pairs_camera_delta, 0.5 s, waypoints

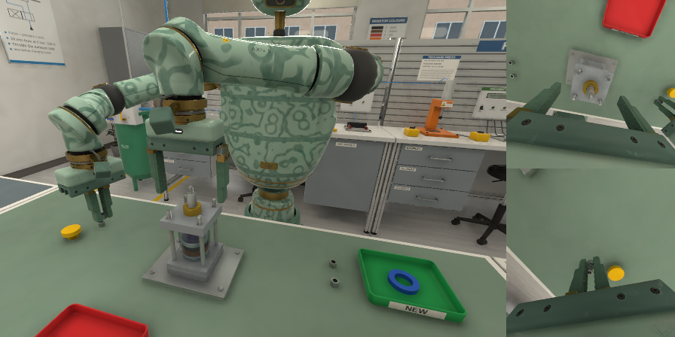R -341 103 522, -3 93 37, -49 31 -82, 12. L -107 36 396, -2 93 37, -97 -11 22, 104. Base. Camera 351, 2 -93 -37

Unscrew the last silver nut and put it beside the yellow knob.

R: position x=-1 y=+41 z=+16 rotation rx=+0.1 ry=-0.8 rz=-0.3 grip=-12 | L: position x=-2 y=+41 z=+16 rotation rx=+0.2 ry=+0.1 rz=-0.2 | base forward=+0 left=+0 turn_left=+0.0
